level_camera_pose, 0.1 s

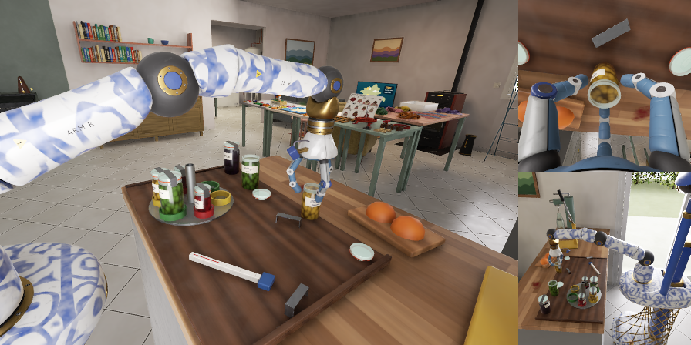R 142 282 580, 0 100 0, -22 0 98, 55, tips 0 -35 146, 31 18 146, -31 18 146. Base. Camera 366, 1 38 93, 100 -3 0
R536570395500600500478500598055t500500500i500500500m500500500 B500500500

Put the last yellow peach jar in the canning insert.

R535572395500600500478500598047t500504500i496498500m504498500
